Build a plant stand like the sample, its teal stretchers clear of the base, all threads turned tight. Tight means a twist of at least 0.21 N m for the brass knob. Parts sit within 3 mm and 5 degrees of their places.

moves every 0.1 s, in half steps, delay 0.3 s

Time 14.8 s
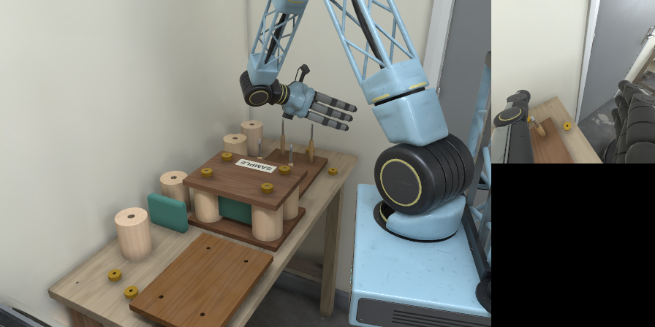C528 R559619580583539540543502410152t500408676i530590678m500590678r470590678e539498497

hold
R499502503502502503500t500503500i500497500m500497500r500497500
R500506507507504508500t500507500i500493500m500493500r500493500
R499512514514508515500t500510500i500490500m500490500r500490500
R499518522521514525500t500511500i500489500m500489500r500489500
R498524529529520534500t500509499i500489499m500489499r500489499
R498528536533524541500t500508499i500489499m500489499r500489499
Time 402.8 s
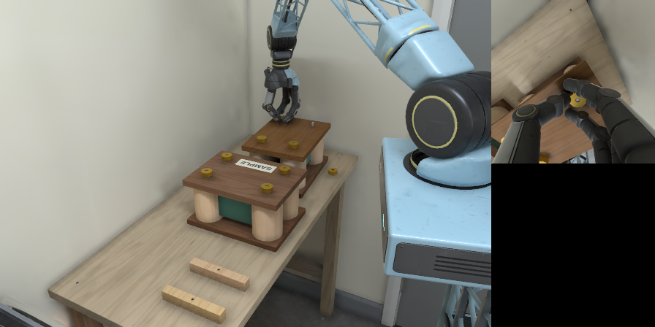C528 R525641620501600500591499541024t500484674i530491672m500531678r470495672e540504528

hold
hold
hold
Rt500510496m500488497
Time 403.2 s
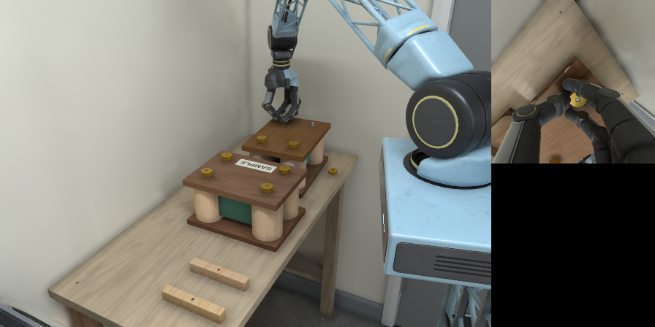C528 R525641620501600500596499529024t500484674i530491672m500532678r470495672e539504527

R502496499t500500499m500499500
Rt500499500i500501500m500501500r500501500
hold
R502498499t500500499i500502500m500501500r500502500
Rt500500499i500502500r500502500
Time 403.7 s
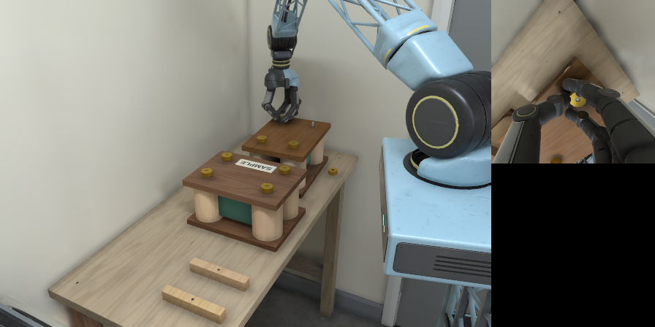C528 R525641620501600500596499528026t500483675i530491672m500533679r470495672e539504527

Rt500496500i500506501m500505500r500506501
Rt500490501i500518504m500507500r500517504
Rt500484501i500526505m500510499r500520504
R500498500t500485501i500531505m500511499r500526504
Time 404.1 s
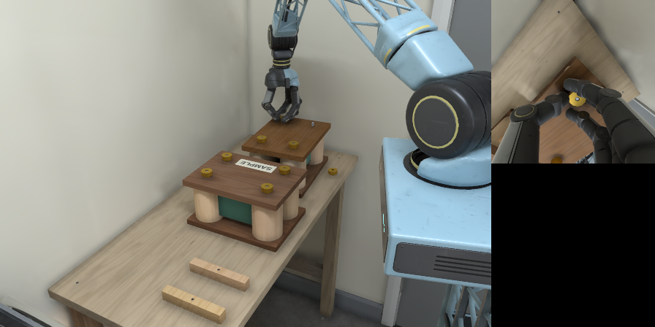C528 R525640620501600500596500527030t500480674i530494672m500534679r470498672e539504527

R500492500t500486501i500521503m500511500r500522503
R502484499500498500500t500488500i500522502m500512500r500523502
R504472500500494500500t500489500i500518501m500510500r500518501
R508462498500488500500t500493500m500506500
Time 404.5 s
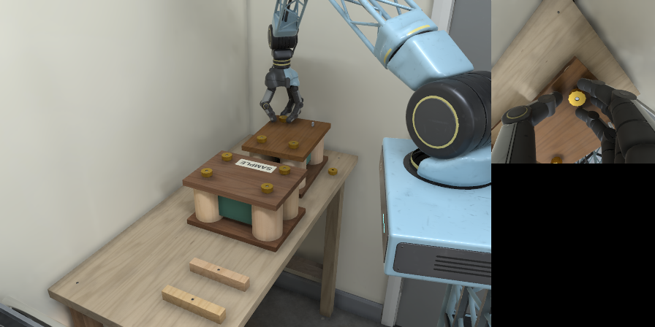C528 R525639620500600500596500528061t500464676i530525678m500548678r470526677e539504527

R512464493501474502500t500497500m500502500
R516474488499460503500m500499500
R521486485499448503500m500498500
R523496484499442503500m500497500
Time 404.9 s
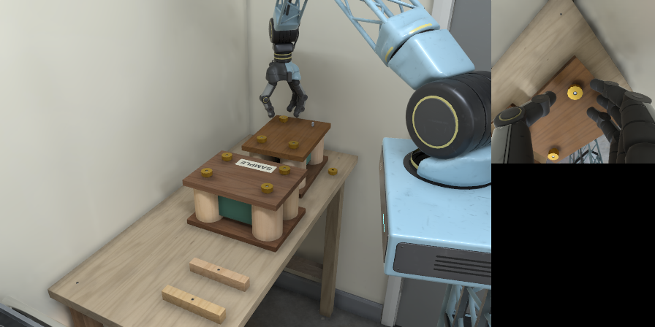C528 R527633620500600500593500537076t500456676i530540678m500555678r470541678e542499525

R522498482499438503500m500497500
R523500480499436503500m500497500
R521498481502436503500m500497500
R524500481502436503500m500497500
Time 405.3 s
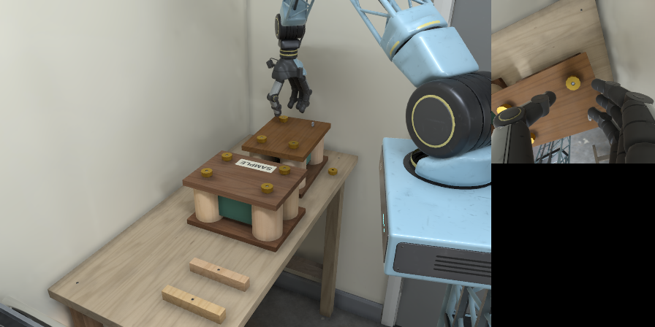C528 R532632616499600500567501574073t500456676i530541678m500552678r470541678e550494525

R524498481502436503500m500496500
R524500481501436502500e553484504
R524500481501436502500m500496500e553486504
R524500481502438503500
